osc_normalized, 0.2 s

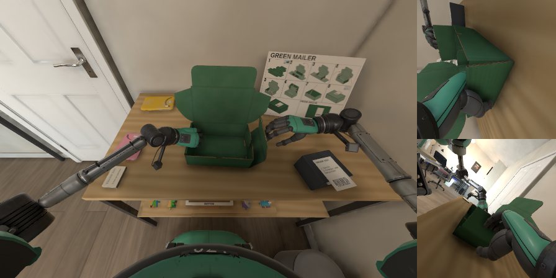R 451 -243 107, 4 58 -82, 2 82 58, 53, tips 15 14 125, 21 80 126, 4 83 125, -12 80 122, -28 82 109. L 514 79 27, 69 1 -73, 10 99 10, 16, tips 14 -33 123, 20 -65 125, 4 -62 123, -12 -58 120, -27 -63 109. Base. Head 1 45. Camera 119 0 518, 63 1 -77, 1 -100 0

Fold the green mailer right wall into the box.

[0.007, 0.143, 0.020, 0.086, -0.003, 0.000, -0.28, -0.001, -0.033, 0.000, 0.000, 0.033, 0.000, 0.001, 0.033, -0.001, 0.000, 0.032, 0.000, 0.000, 0.034, 0.002, 0.000, 0.000, 0.000, 0.000, 0.000, 0.000, 0.98, 0.000, 0.000, 0.000, 0.000, 0.000, 0.000, 0.000, 0.000, 0.000, 0.000, 0.000, 0.000, 0.000, 0.000, 0.000, 0.000, 0.000, 0.000, 0.000, 0.000]
